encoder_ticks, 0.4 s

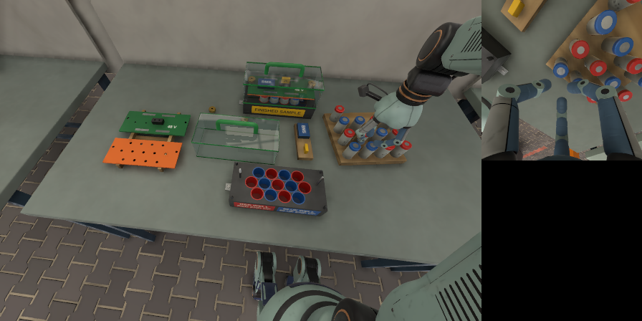R joints 15 8 102 3 60 54, 419 -111 975, -1 -1 -100, 35 -94 0, 27, tips 0 -27 144, 16 9 143, -16 9 143. Torso joints 184. Base. Camera 45 218 1417, 50 6 -86, 12 -99 0
2217,2143,3209,2077,2728,2659,27,0,-27,144,16,9,143,-16,9,143,184,0,0,2048

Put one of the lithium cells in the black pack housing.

2188,2172,3219,2074,2682,2818,45,0,-31,147,26,15,147,-26,15,147,184,0,0,2048
